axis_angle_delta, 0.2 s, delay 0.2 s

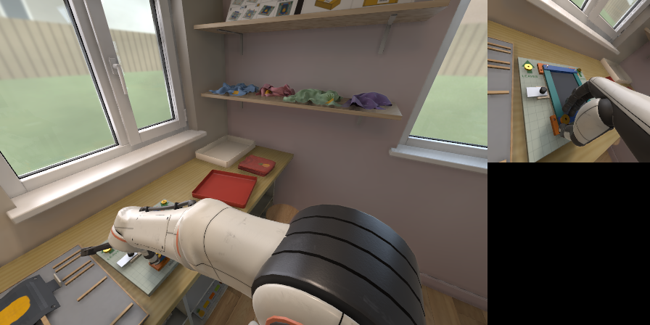R 512 35 867, 0 1 -100, 90 -43 0, 29, tips 21 41 176, 34 92 178, 9 92 178, -14 57 94, -31 55 84. Base. Camera 7 95 1452, 64 -59 -49, -68 -73 0

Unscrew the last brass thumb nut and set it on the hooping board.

position: 0.1 -0.1 0.0; rotation: -0.01 0.01 -1.00 37.5; gripper: 2.9; thumb: 0.0 0.0 0.0; index: 0.0 -0.1 0.0; middle: 0.0 0.0 0.0; ring: 0.0 0.0 0.0; little: 0.1 0.0 0.0
base: 0.0 0.0 0.0
